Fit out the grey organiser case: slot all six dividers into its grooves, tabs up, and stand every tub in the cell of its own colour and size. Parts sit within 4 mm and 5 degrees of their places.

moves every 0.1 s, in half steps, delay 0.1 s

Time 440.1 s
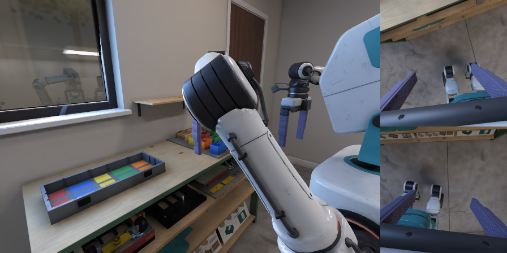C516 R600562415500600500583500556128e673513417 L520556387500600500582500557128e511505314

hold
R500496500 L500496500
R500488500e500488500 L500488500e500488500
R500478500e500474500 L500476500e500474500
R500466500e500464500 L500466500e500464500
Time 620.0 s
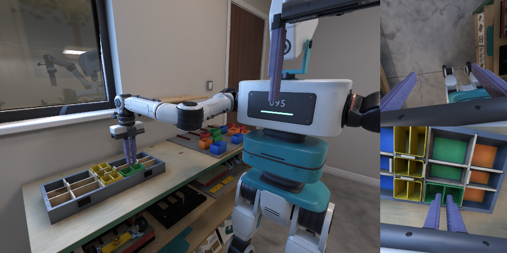C516 R435588429500600500570500571013e501529392 L551511320500600500429500570128e625460326

B489500498
hold
hold
hold
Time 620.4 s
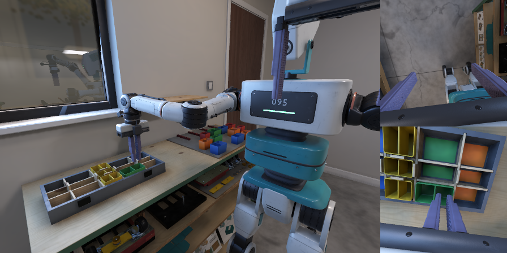C516 R438588432500600500571500571013e503529394 L554511323500600500429500571128e627460328

hold
hold
hold
R510500515500500500504
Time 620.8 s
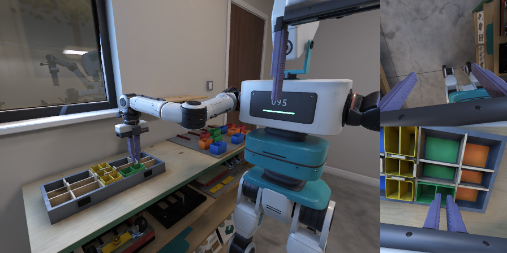C516 R438588432500600500571500571013e503529394 L554510323500600500429500571128e627460328

R525498533
R541496555502500502500
R555496570
R562498579502500500500
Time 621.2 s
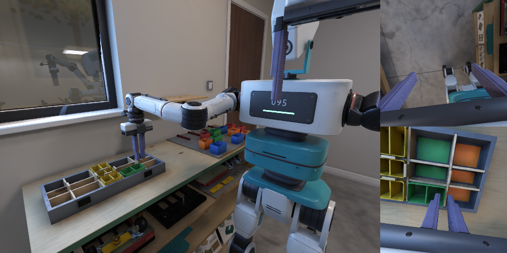C516 R447588443498600501571501571017e504530394 L554510323500600500429500571128e627460328

R566498583502500500500
R567498585504500500500e487504511
R570498584504500500500e480498516
R570498584502500500500
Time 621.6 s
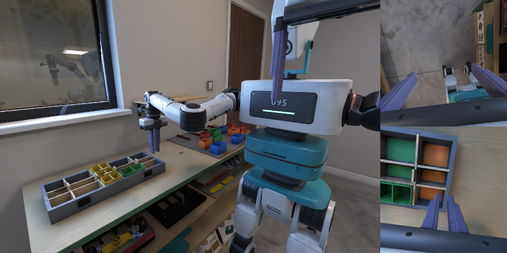C516 R460587460497600502571501571017e501531396 L554510323500600500429500571128e627460328

R570496582502500500500
R572496582504500500500
R572498580504500500500
R574498580504500500500
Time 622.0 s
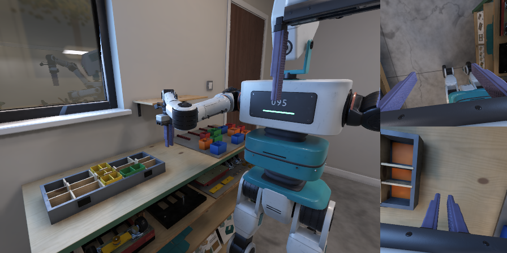C516 R478586480496600504571501571017e492531404 L554510323500600500429500571128e627460328

R574498578
R574498576502500502500
R576498576
R578500577504500500500
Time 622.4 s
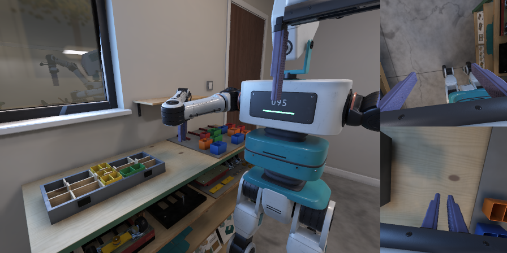C516 R492586495494600504571501571017e479530422 L554511323500600500429500571128e627460328

R579500575
R579498573504498500500e467498625
R581498571e478498634
R583500571504500500500e492492638
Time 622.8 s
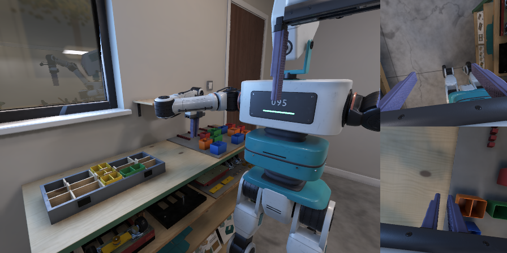C516 R512586513493600506570501571017e472528450 L554510323500600500429500571128e627460328

R583500571504500502500e502488637
R583498569e516490636
R585498569504500500500
R585500567504502500500
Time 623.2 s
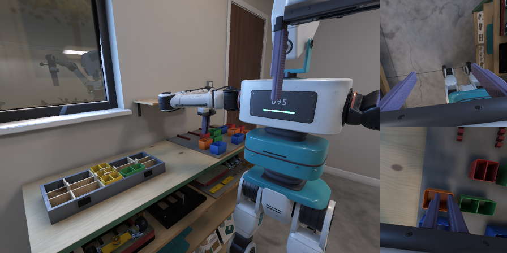C516 R531586529491599508570501571017e475526481 L554511323500600500429500570128e627460328

R583500569504502500500
R583500569504500502500
R583500569
R583500569504500500500
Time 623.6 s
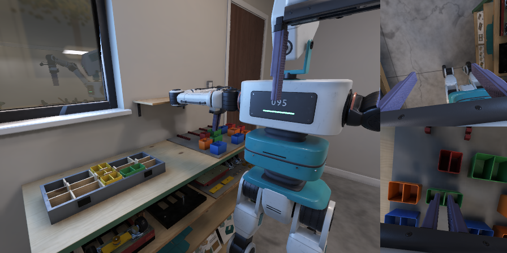C516 R549586544489599509570501571017e489524506 L554510323500600500429500571128e627460328

R583500571504500500500
R581500571504502502500
R581500571506502503500
R581502573506500503500
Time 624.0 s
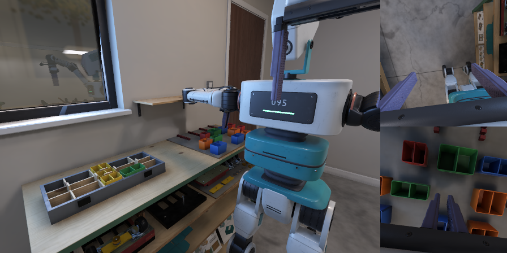C516 R565586557487599511570501571017e507524522 L554510323500600500429500571128e627460328

R579502573506500503500
R579502575
R579500575506502503500e597490530
R577500574506502503500e602492527
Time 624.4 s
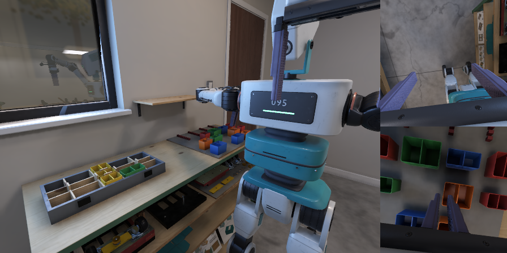C516 R583587573485598513570501571017e529523532 L554510323500600500429500571128e627460328

R576500576506500503500e605498517
R572504576506500503500e612500510
R567506571506502503500
R547512553506502503500
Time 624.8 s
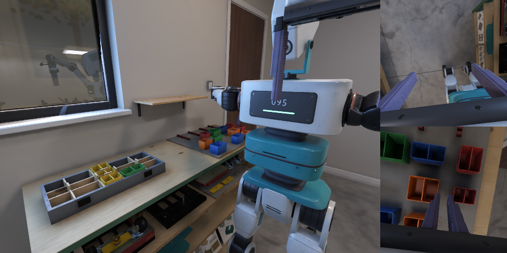C516 R600587589482597516570501571017e555523534 L554510323500600500429500571128e627460328

R525518535
R506514519
hold
hold
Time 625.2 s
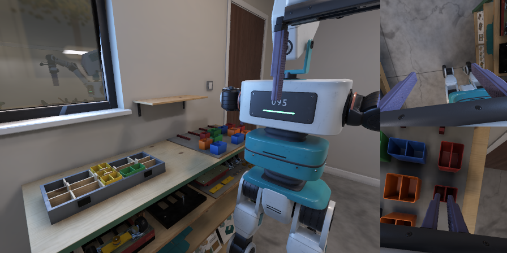C516 R605590596481597517570501571017e562524533 L554510323500600500429500571128e627460328

hold
R497510506
R495522510
R495532510
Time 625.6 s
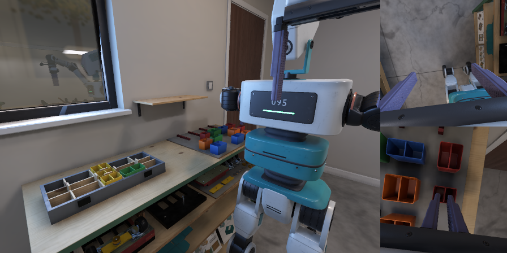C516 R605592596482597518570500571017e562525533 L554511323500600500429500571128e627460328

R493536509
R493534507
R495528506
R498516502
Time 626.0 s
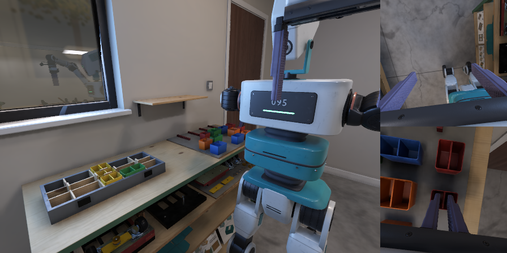C516 R604600598482597518570500571017e563529533 L554510323500600500429500571128e627460328

hold
hold
R500500502500500500483
hold
R500500500
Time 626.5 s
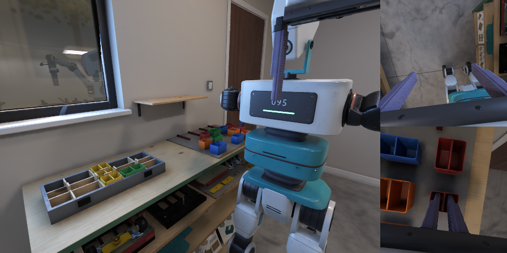C516 R603600599482597518570500571017e564529533 L554510323500600500429500571128e627460328

hold
hold
hold
hold
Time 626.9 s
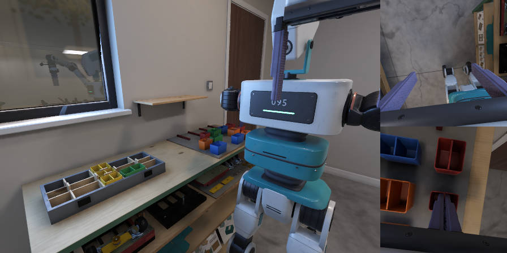C516 R603600599482597518570500571002e563529533 L554510323500600500429500571128e627460328

hold
R500484500
R500464500
R498442498
R494428495
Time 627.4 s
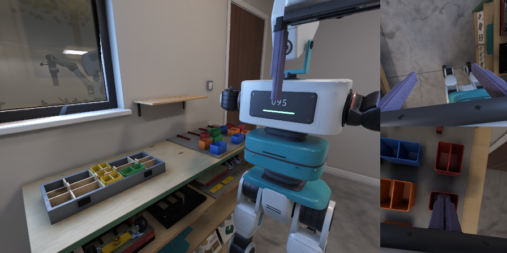C516 R603591598482597518571500571002e562526533 L554510323500600500429500571128e627460328

R484430484
R473444471
R469468469e439480502
R473486473
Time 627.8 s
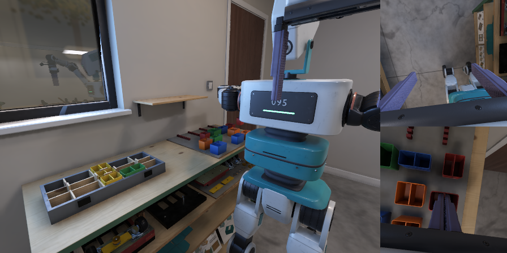C516 R597580593482597519571499571002e552520534 L554511323500600500429500571128e627460328

R484496484
R497500494
hold
hold
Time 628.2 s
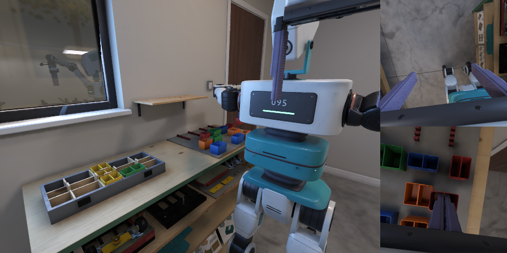C516 R596580591482597518570500571002e549520534 L554510323500600500429500571128e627460328

B501500500
B509500500
B523500501
R496498498 B539500502
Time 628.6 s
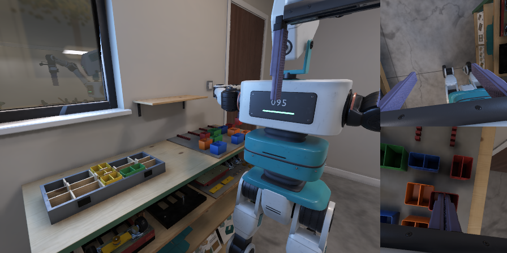C516 R594581589481597518570501571002e546520531 L552510321500600500429500570128e624460325

B549500502
B553500502
B551500502
B543500501
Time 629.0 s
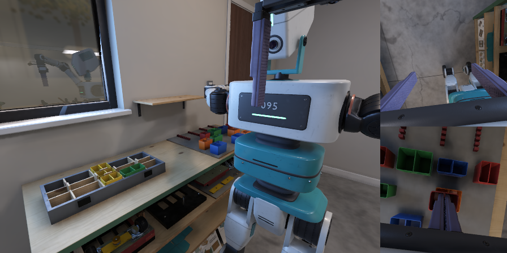C516 R574580570482597518570500571002e529520515 L534511302500600500429500570128e609460309

B530500501
B513500500
hold
hold
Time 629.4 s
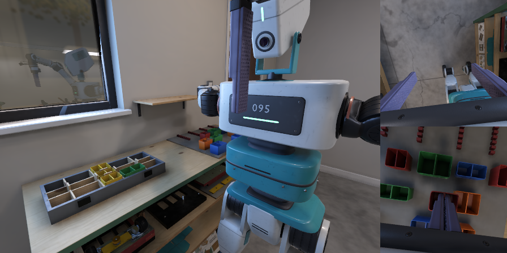C516 R571580567482597518570500571002e523520509 L530510298500600500429500570128e603460303

hold
hold
hold
hold
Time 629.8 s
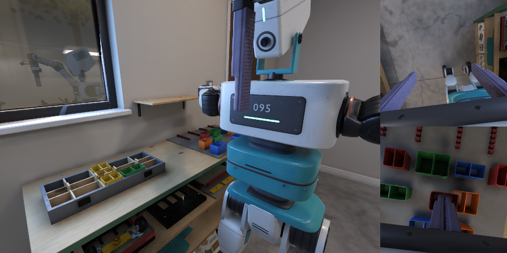C516 R571580567482597518570500571002e523520509 L530511298500600500429500570128e603460303

R485500488
R465498474
R442496460
R427498448
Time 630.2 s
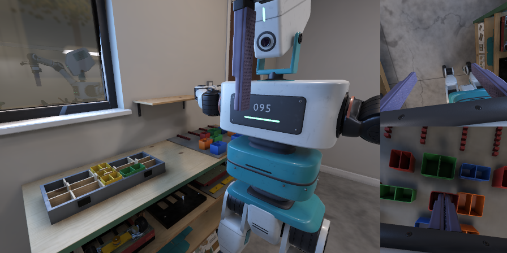C516 R563580562482596519570500571002e513520508 L530510298500600500429500570128e603460303

R418498439
R412496435
R411496432
R411496432
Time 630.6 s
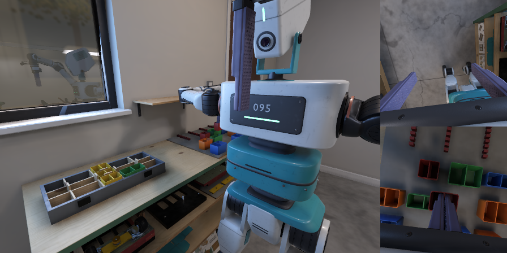C516 R542579546482597519570499571002e490522501 L530510298500600500429500570128e603460303

R413498433
R415498433
R413496433
R413496433
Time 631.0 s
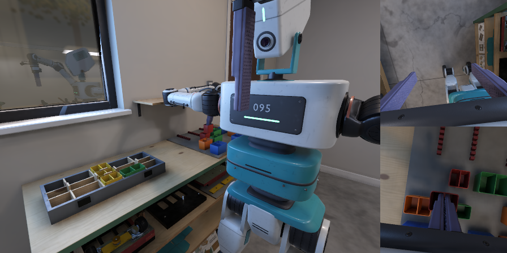C516 R523579531482597519570499571002e470524487 L530510298500600500429500570128e603460303

R415498433
R415498431
R415498431e438520399
R415498431e447506392
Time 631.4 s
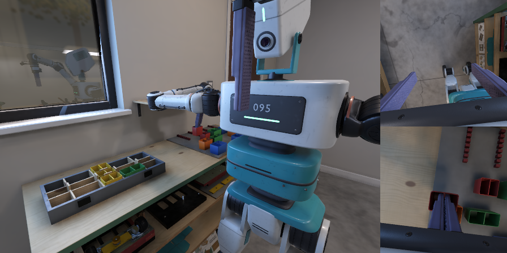C516 R504578516482597519570499571002e455527467 L530510298500600500429500570128e603460303

R415500429e452480378
R415498429e464460364
R417496429e477474359
R417496429
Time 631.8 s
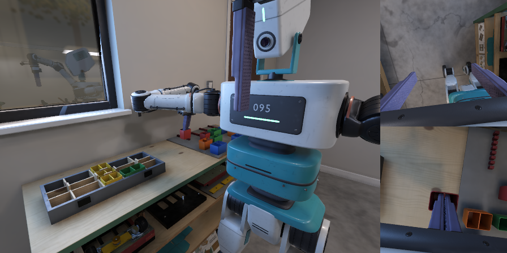C516 R487578502482597518570500571002e447522437 L530511298500600500429500570128e603461303

R419498429
R417500427
R417500427
R419500425
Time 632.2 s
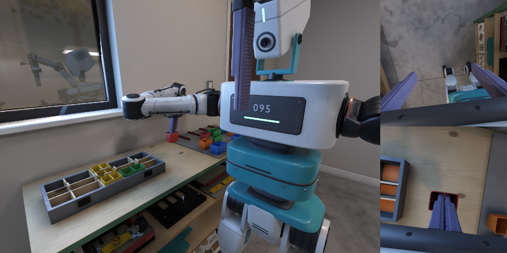C516 R467578484482597518570499571002e451525406 L530510298500600500429500570128e603461303

R419500425
R419500425e557522401
R422498423e557524419
R422500423e555518431
